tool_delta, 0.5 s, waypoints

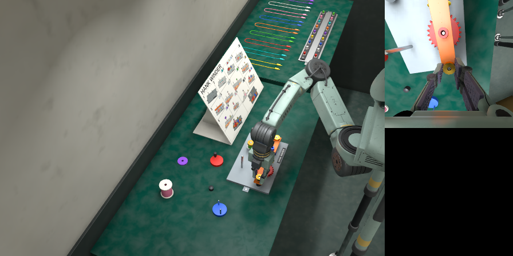R 184 1290 946, 0 100 1, 82 0 -57, 25. Base. Camera 1361, -4 73 69, 100 6 0

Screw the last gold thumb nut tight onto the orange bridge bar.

R500502499500501637475 B500500500
